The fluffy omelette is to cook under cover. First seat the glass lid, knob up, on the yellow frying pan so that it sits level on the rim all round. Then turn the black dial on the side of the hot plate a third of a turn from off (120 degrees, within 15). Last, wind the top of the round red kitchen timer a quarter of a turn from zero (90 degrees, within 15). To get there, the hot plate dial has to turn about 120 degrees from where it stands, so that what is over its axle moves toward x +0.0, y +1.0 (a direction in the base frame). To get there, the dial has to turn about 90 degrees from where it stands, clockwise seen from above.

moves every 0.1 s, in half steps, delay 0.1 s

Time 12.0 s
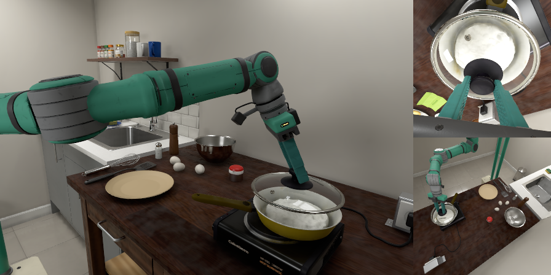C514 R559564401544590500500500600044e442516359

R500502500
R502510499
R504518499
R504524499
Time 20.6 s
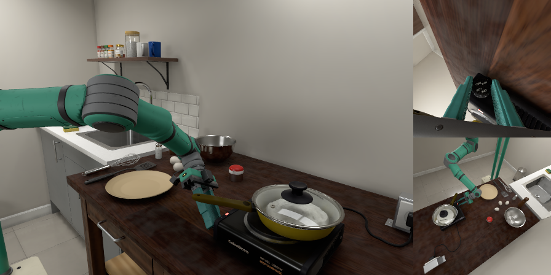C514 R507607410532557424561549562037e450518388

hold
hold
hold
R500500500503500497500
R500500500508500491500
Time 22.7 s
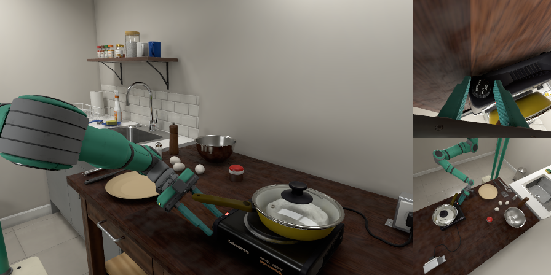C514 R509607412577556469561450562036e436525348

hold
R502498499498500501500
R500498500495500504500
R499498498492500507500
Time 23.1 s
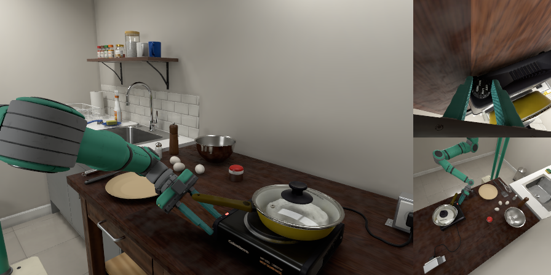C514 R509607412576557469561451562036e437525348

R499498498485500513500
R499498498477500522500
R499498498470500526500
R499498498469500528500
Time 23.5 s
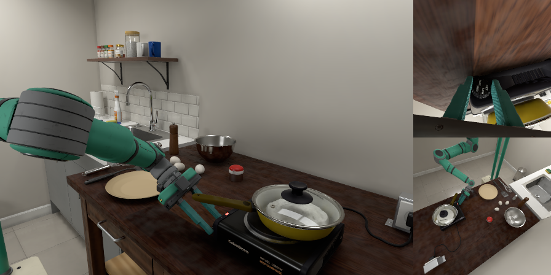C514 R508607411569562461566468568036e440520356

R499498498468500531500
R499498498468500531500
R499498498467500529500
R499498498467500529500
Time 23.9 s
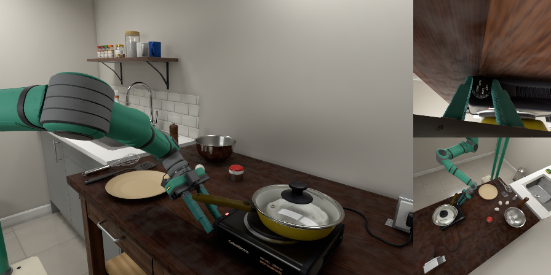C514 R508607411554565446570502572036e445516369

R499498498466500532500
R499496498468500531500
R500496500470500526500
R500496500473500521500
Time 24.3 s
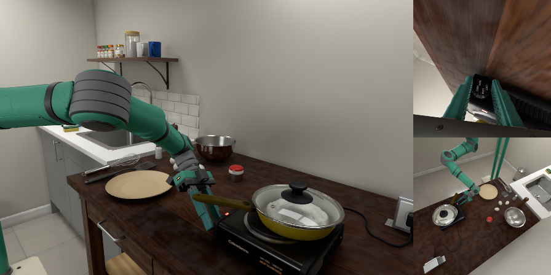C514 R507607410538561431565535568036e449516383

R500496500481500514500
R501496502488500510500
hold
hold
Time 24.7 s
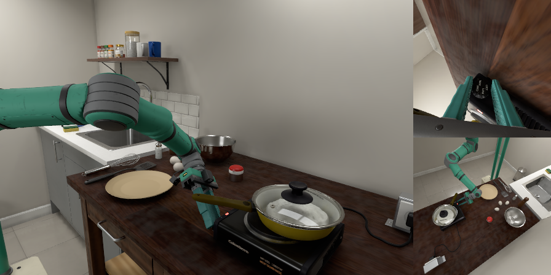C514 R507607410532557424560550562036e450518388

R501498502497500499510
R501498502497500499506
R501498502
hold
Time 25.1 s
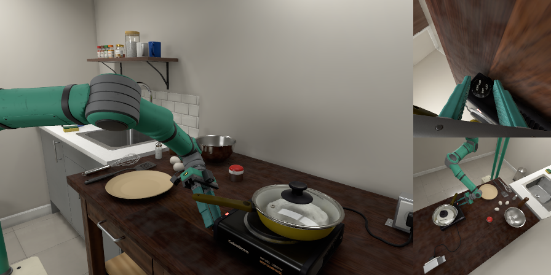C514 R507607410532556423560551562042e450518389

hold
R497500503
R494498506502500499500
R490490516504502499500
R489482524508504498500
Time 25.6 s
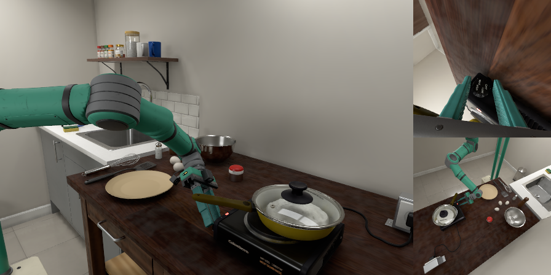C514 R507606411532556424561550562042e450517389

R490474543519506492500e495466506
R494466556530510489508e494452500
R504458574541514485500
R515458583550520485508
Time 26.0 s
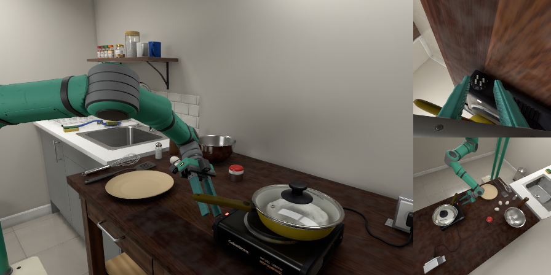C514 R505600422532566432567535566050e449509389

R523464593554524485500
R527470601555526487510
R529474602555528489500
R532476603556528491509
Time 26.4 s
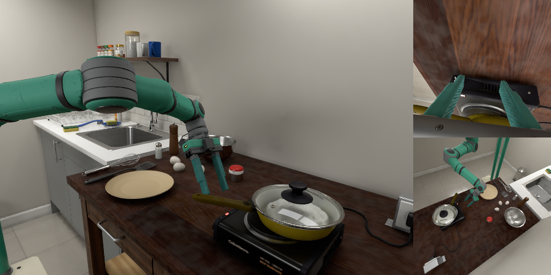C514 R510592443530585457581501559068e449509388

R534480603555530496500
R534482603554532500508
R536486604555532502500
R536486604554532504505
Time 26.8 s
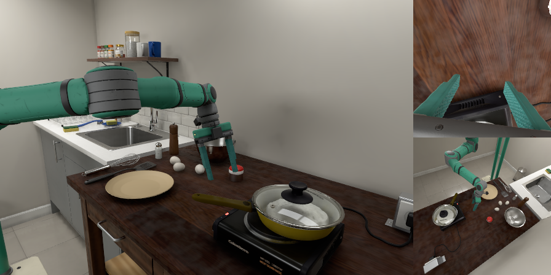C514 R517587465525596488592480533085e450515392

R538490603553534509500
R537492606552534513500
R538496603551532518500
R536498602548530519500
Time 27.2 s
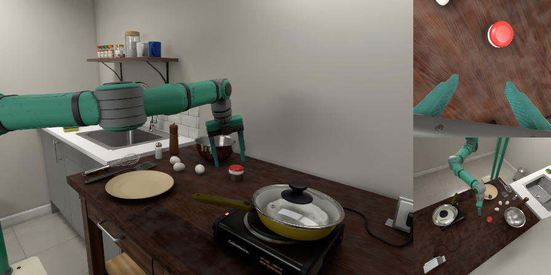C514 R525585488517596520598482501090e451524401

R534506590541528517500
R528510577534522515500
R521510554522514510500
R513510536512508505500
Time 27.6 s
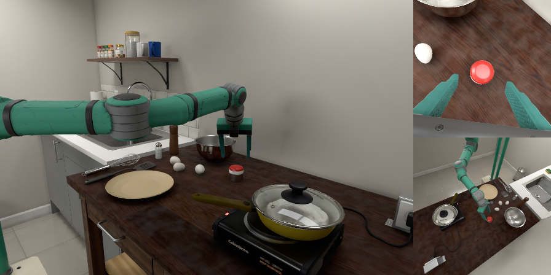C514 R532586506511589543598499479090e451530414

R507506517
hold
hold
hold
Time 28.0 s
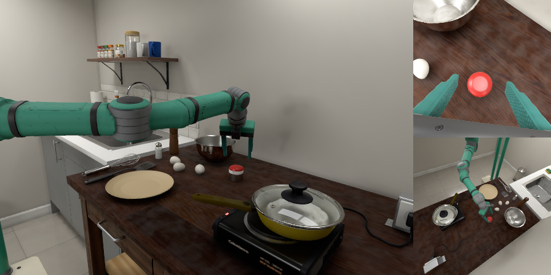C514 R533586509511588546597500477090e451531416

hold
R501508502
R501518504501500502495
R500532506
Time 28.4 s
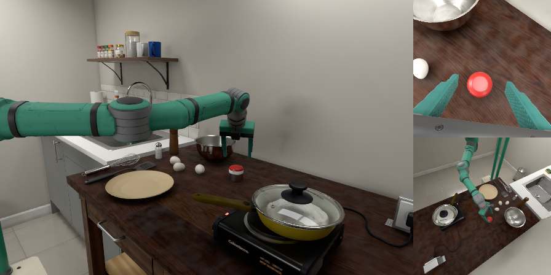C514 R533589510510588546597501477088e450532416

R498542507502500499493
R500546508
R500546506500500500496
R500538506
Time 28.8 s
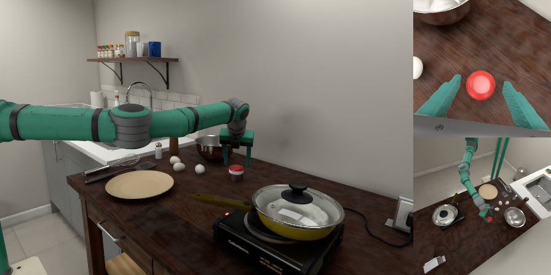C514 R533598512510588547597501477077e450537418

R502530499
R500520500
R500512500
R500504500
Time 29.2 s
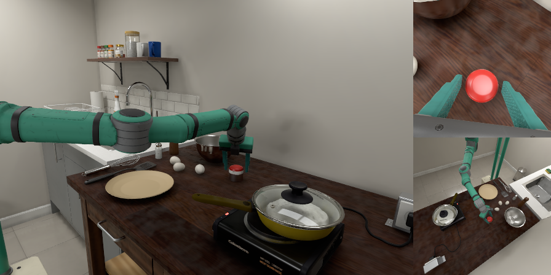C514 R533603512510588547597501477077e450540419

hold
R500498500500500500460
R500498500500500500460
R500500500500500500460
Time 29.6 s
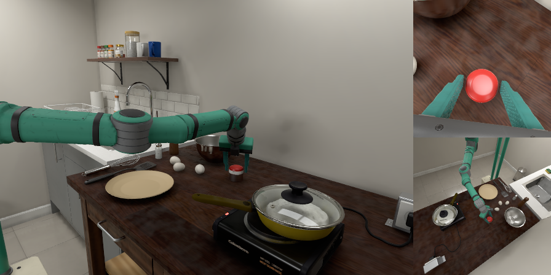C514 R533603512510588547597501477060e450540419

R500500500500500500490
R500500500500500500490
R500500500500500500490
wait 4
R500508500
R501514502
R501516502500506500500
R501516502500512500500
R501516502500522500500
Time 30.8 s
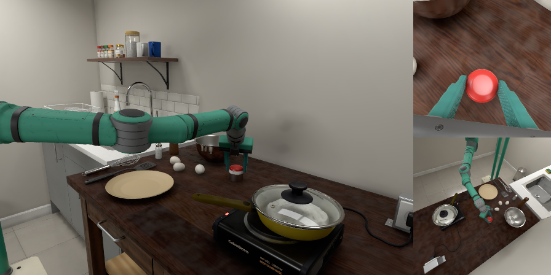C514 R533603512512588546597501474060e450540417

R501516502500532500500
R502516499500540500500
R502516499500544500500
R502516499500546500500e501500489
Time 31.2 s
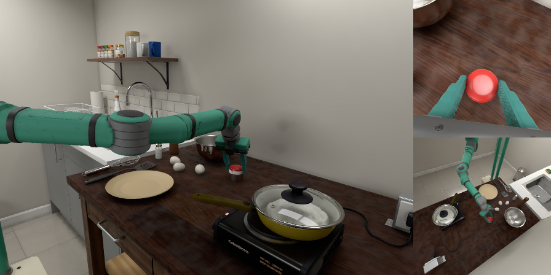C514 R533603512524588542587500451060e451538410

R502516499500548500500
R502516499499548503500
R502516499499546503500
R501516497498548501500
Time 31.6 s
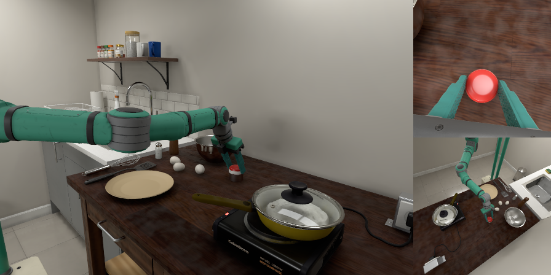C514 R534603512537587532564501423060e451536411

R501516497499548503500
R501516497501548502500
R501516497499548503500
R501516497499548503500
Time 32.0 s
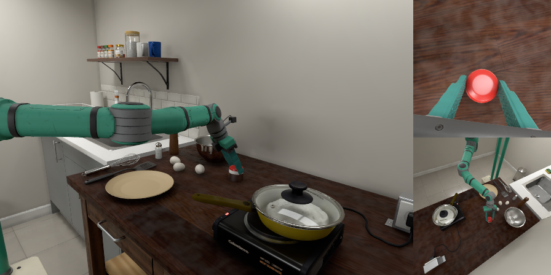C514 R534603511546587517533501406060e450533419

R499516498501548502500
R499516498501548502500
R499516498501546502500
R499516498501542502500
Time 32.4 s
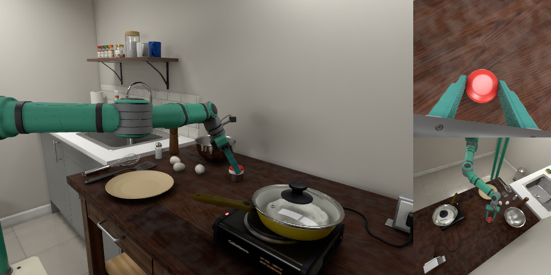C514 R534603511549587500498501400060e447532431

R499516498501536502500
R499516498501526502500
R499516498501518502500
hold
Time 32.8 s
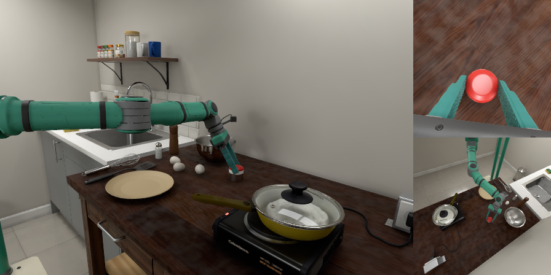C514 R534603511547587489475501403060e444533441

hold
R497508499
R497502499501500502524
R497500499
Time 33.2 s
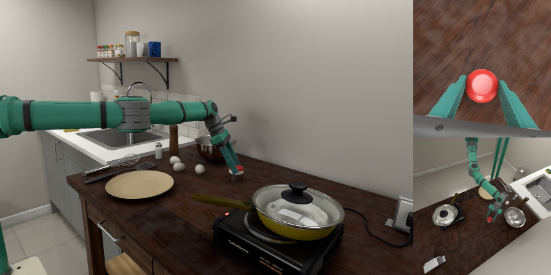C514 R534603511547587488473501404060e444532441

hold
hold
hold
R498492501
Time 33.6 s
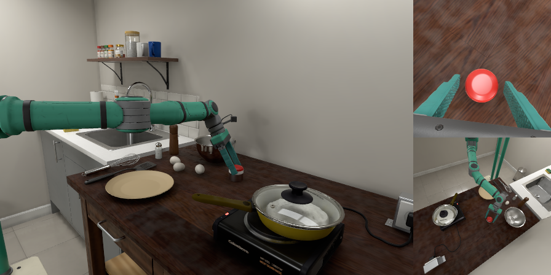C514 R534603511546588488473501404084e444532441

R498484501
R497470499
R496456499500500500508
R492440502
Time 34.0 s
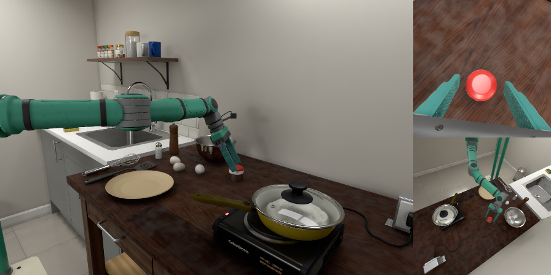C514 R533597511547588488473501404087e445529440

R487432504501500502513
R487432504
R488440502
R490458501
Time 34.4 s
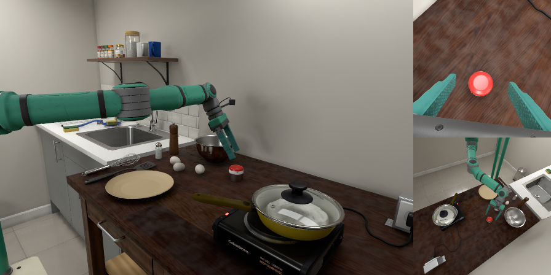C514 R530583512546588488473501404100e445521439

R494472500
hold
hold
R500500500
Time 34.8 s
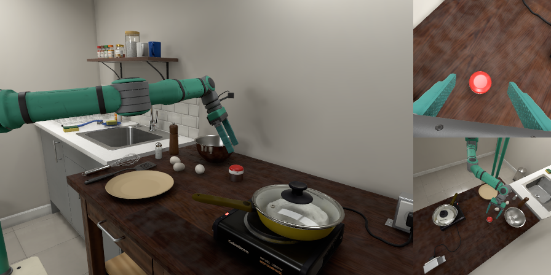C514 R529579512546588488473501404100e445519438

hold
hold
hold
hold
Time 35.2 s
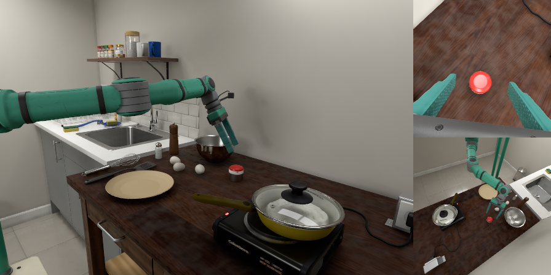C514 R529579512546588488473501404100e445519439

hold
hold
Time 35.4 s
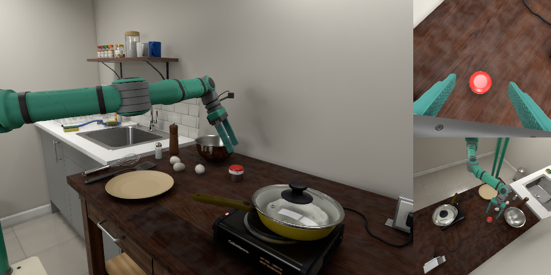C514 R529579512546588488473501404100e445519439

hold
hold
hold
hold
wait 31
done
